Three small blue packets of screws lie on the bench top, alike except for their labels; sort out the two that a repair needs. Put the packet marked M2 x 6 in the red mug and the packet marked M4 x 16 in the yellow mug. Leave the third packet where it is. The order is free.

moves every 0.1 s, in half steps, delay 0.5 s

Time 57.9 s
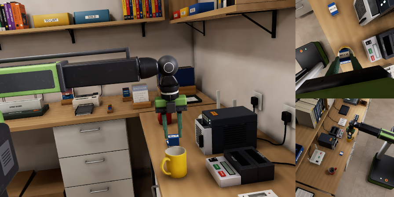C514 R518594468501600502600499495039e493527466

R500510500e501512499
R500526500e501528499
R501544501e501540499
R501556501e500550500
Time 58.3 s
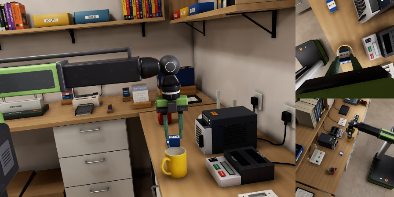C514 R518594468500600500600500495039e493527466

R499556501e500554500
R499548501e499548499
R500530500e499532499
hold
R500502500
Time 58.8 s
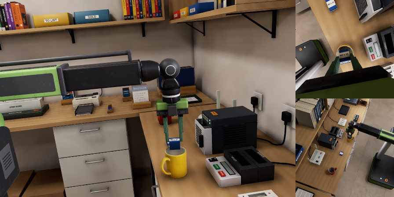C514 R518599468500600500600500495039e493533466

hold
hold
hold
hold
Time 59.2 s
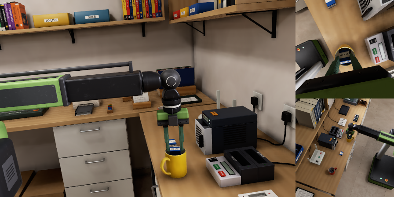C514 R518607468500600500600500495039e493540466

hold
R500504500
hold
R500506500
R499506501
R499508501
R501510501
R501510501
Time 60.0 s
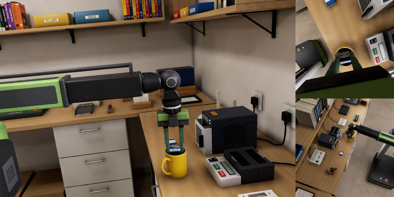C514 R518607468500600500600500495039e493540466

R500510500
R500510500
R500512500
R500512500
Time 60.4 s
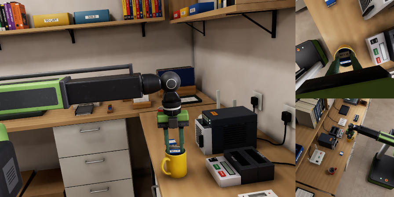C514 R518609468500600500600500495039e493541466

R500512500
R499512501
R500512500
R500510500
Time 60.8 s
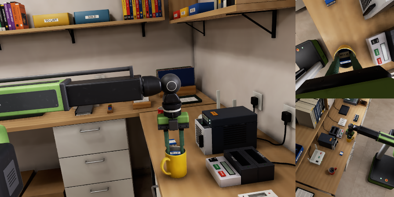C514 R518611468500600500600500495039e493543466

R500510500
R499508501
R499508501
R500506500
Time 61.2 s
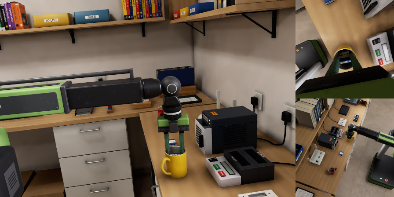C514 R518613468500600500600500495039e493546466

R500506500
hold
hold
R501502501
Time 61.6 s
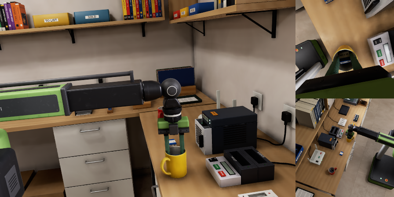C514 R518615468500600500600500495039e493547466

hold
hold
hold
R500498500500500500510
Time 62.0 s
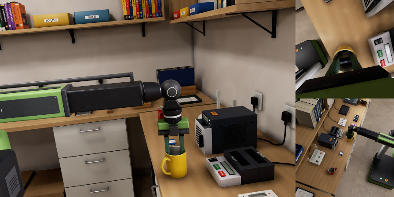C514 R518615468500600500600500495039e493548466

hold
hold
R499500501500500500497
hold
hold
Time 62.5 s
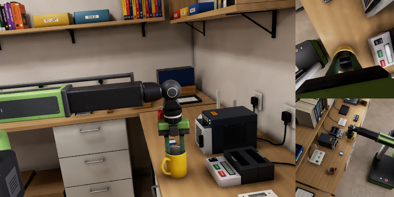C514 R518615468500600500600500495043e493548466

R500500500
hold
hold
hold
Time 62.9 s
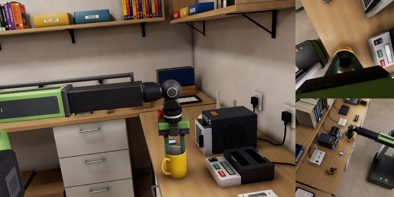C514 R518615468500600500600500495042e493548466

R500496500
R500486500e499486499
R500468500e499470499
R500450500e499456499
R500436500e499448499
R500432500e499446499
R499432501e499446499
R499432501e500446500
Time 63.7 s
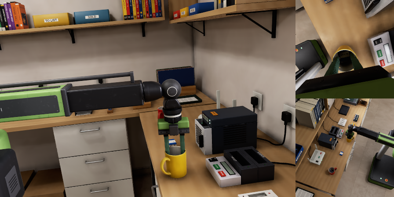C514 R518613468500600500600500495042e493546466

R499436501e500446500
R500448500e501448499
hold
R500486500
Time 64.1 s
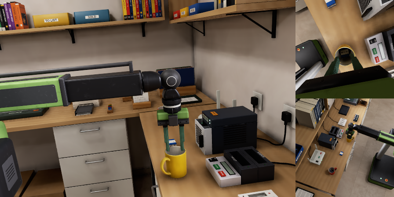C514 R518603468500600500600500495042e493536466

hold
hold
R482500501500500500540
R460500499500500500540
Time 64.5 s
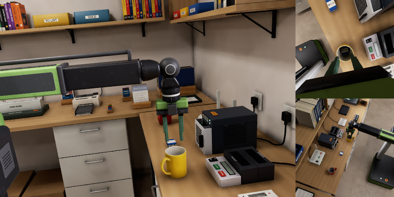C514 R518594468500600500600500495042e493527466

R434500496500500500540
R415500494500500500540
R404500494500500500540
R404500494
R417500496
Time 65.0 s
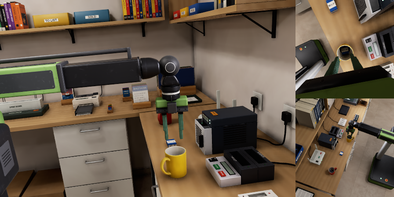C514 R516594468500600500600500495048e490527466

R436500496
R463500499
R483500499
hold
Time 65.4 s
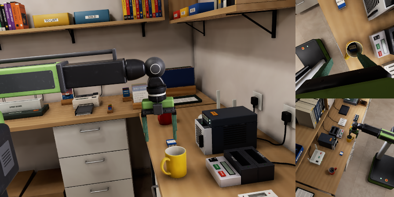C514 R499594466501600500600499495110e473527465

hold
hold
hold
hold
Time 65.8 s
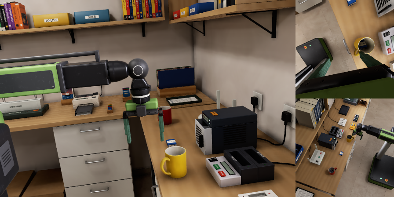C514 R491594466501600500600499495110e465527465

hold
hold
hold
hold
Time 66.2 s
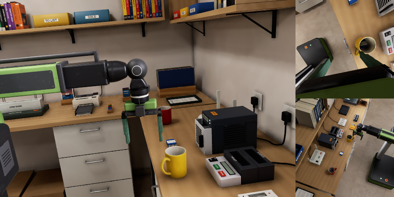C514 R491594466501600500600499495110e465527465

hold
hold
hold
hold
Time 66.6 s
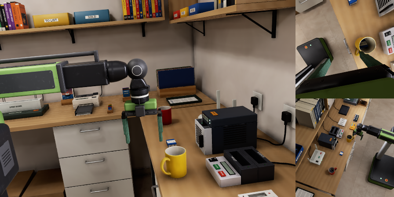C514 R491594466501600500600499495110e465527465

done
